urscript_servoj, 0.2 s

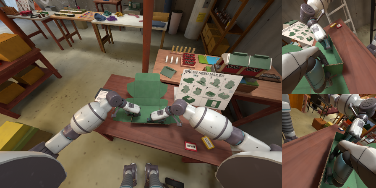R joints 24 51 -48 120 66 -57 -41, 384 -116 8, 0 0 -100, 7 100 0, 16, tips 24 33 133, 26 84 135, 9 55 93. L joints 23 37 -40 117 61 -71 -40, 425 55 32, -1 1 -100, -5 100 1, 0, tips 22 -40 133, 29 -59 133, 8 -56 78. Torso joints 554. Base. Head 0 54. Camera 121 0 744, 59 0 -81, 0 -100 0
servoj([0.4111, 0.8985, -0.8451, 2.0974, 1.1507, -0.9883, -0.7165]) # right
rq_move(221) # right
set_thumb([0.024, 0.033, 0.133]) # right
set_index([0.026, 0.084, 0.135]) # right
set_middle([0.009, 0.055, 0.093]) # right
servoj([0.4091, 0.6518, -0.7045, 2.0480, 1.0570, -1.2454, -0.7039]) # left
rq_move(255) # left
set_thumb([0.022, -0.040, 0.133]) # left
set_index([0.029, -0.059, 0.133]) # left
set_middle([0.008, -0.056, 0.078]) # left
set_torso([0.554])
set_base([0.000, 0.000, 0.0000])
set_head([0.0005, 0.9417])

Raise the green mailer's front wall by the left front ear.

servoj([0.4012, 0.9076, -0.8412, 2.1030, 1.1482, -0.9778, -0.7129]) # right
rq_move(222) # right
set_thumb([0.025, 0.033, 0.133]) # right
set_index([0.025, 0.083, 0.135]) # right
set_middle([0.009, 0.054, 0.093]) # right
servoj([0.4009, 0.6499, -0.7103, 2.0459, 1.0475, -1.2300, -0.7182]) # left
set_thumb([0.027, -0.061, 0.123]) # left
set_index([0.032, -0.043, 0.121]) # left
set_middle([0.009, -0.056, 0.079]) # left
